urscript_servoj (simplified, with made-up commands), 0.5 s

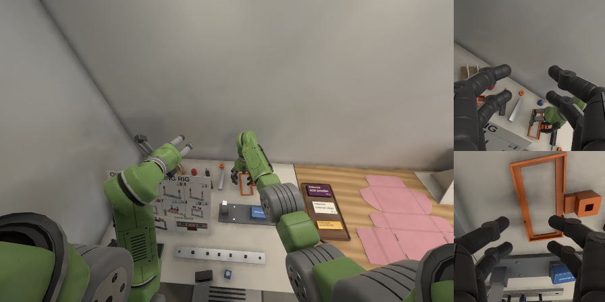R joints -17 19 50 16 143 119 -111, 532 -49 860, -21 0 -98, -4 -100 1, 47, tips 18 -31 147, 18 31 146, -18 31 146, -18 -31 146. L joints -1 -50 66 129 148 102 -85, 456 198 1196, 87 0 -50, 30 -81 51, 44, tips 19 30 146, 18 -30 147, -18 -31 146, -18 31 146. Torso joints 768. Base. Camera 109 6 1610, 63 4 -77, 7 -100 0
right: servoj([-0.2882, 0.3265, 0.8789, 0.2797, 2.4930, 2.0801, -1.9442])
right: rq_move(161)
right: set_thumb([0.018, -0.031, 0.147])
right: set_index([0.018, 0.031, 0.146])
right: set_middle([-0.018, 0.031, 0.146])
right: set_ring([-0.018, -0.031, 0.146])
left: servoj([-0.0095, -0.8805, 1.1492, 2.2552, 2.5766, 1.7789, -1.4865])
left: rq_move(166)
left: set_thumb([0.019, 0.030, 0.146])
left: set_index([0.018, -0.030, 0.147])
left: set_middle([-0.018, -0.031, 0.146])
left: set_ring([-0.018, 0.031, 0.146])
set_torso([0.768])
set_base([0.000, 0.000, 0.0000])

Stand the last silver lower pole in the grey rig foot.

right: servoj([-0.3781, 0.3510, 0.8302, 0.3135, 2.5292, 2.0687, -1.8170])
right: set_thumb([0.018, -0.031, 0.146])
left: servoj([-0.0092, -0.8803, 1.1489, 2.2552, 2.5775, 1.7787, -1.4866])
set_base([0.000, 0.000, 0.0001])
